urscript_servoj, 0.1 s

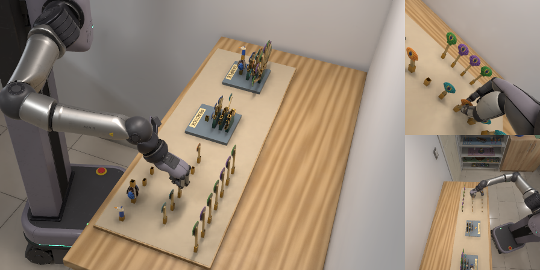R joints 119 104 54 98 -104 -47 25, 430 -484 73, 5 14 -99, 92 -38 0, 1, tips 12 28 105, 14 46 106, 6 37 62, -8 34 55. Torso joints 766. Base. Camera 447 -1345 1015, 3 74 -67, 100 1 6
servoj([2.0838, 1.8158, 0.9438, 1.7091, -1.8193, -0.8139, 0.4288])
rq_move(253)
set_thumb([0.012, 0.028, 0.105])
set_index([0.014, 0.046, 0.106])
set_middle([0.006, 0.037, 0.062])
set_ring([-0.008, 0.034, 0.055])
set_torso([0.766])
set_base([0.000, 0.000, 0.0000])

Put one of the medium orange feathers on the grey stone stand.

servoj([2.0897, 1.8248, 0.9661, 1.7177, -1.8172, -0.8421, 0.4221])
rq_move(255)
set_thumb([0.014, 0.040, 0.101])
set_index([0.016, 0.035, 0.101])
set_middle([0.006, 0.037, 0.059])
set_ring([-0.008, 0.034, 0.053])
set_base([0.000, 0.000, 0.0001])
